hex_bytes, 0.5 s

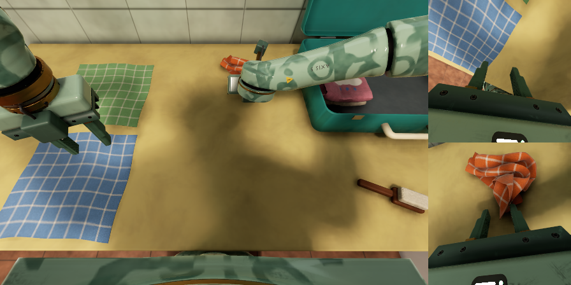R 91 425 443, 0 73 68, 100 0 0, 41. L -224 295 170, 0 100 0, 94 0 33, 46. Base. Head 0 60. Camera 1239, 0 87 50, 100 0 0

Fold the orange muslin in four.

7FF7FB8067FE7F7800B63800800800800800800959800800800800800
